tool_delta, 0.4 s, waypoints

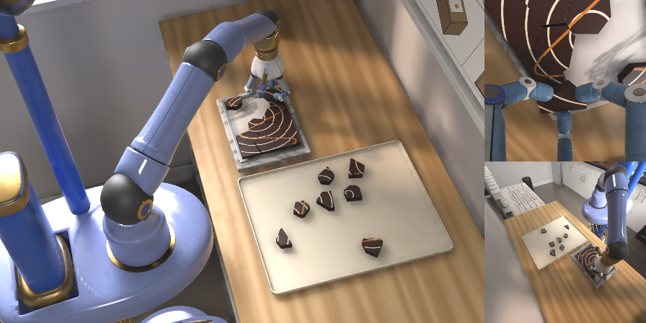R -43 1527 1501, 0 100 -1, -77 1 64, 31, tips 0 -24 132, 19 10 131, -22 12 133. Base. Camera 2428, -6 77 64, 100 8 0

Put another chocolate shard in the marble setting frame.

R484524504500499475486t500505497i494497497m509496495 B500500500
